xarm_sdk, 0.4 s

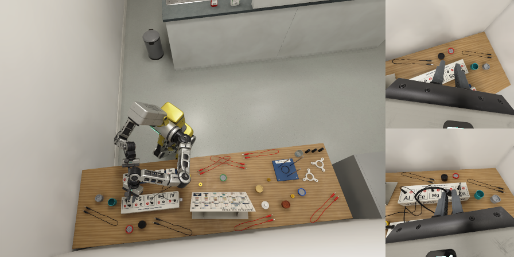R 456 90 1083, 67 50 -55, 70 -68 23, 11. L 548 232 1186, 61 13 -78, 21 -98 0, 23. Base. Camera 372 653 2467, -29 -30 -91, -63 78 -5
right.set_servo_cartesian([456.4, 89.8, 1082.7, 157.3, -53.1, 64.3])
right.set_gripper_position(83)
left.set_servo_cartesian([548.0, 232.2, 1186.3, 179.9, -39.0, 12.4])
left.set_gripper_position(180)
base.move(0.0, 0.0, 0.0)

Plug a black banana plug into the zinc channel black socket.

right.set_servo_cartesian([382.6, 117.5, 1010.9, 177.6, -42.1, 46.8])
right.set_gripper_position(2)
left.set_servo_cartesian([548.2, 232.1, 1186.4, 179.9, -39.0, 12.4])
base.move(-0.2, 0.0, 0.0)
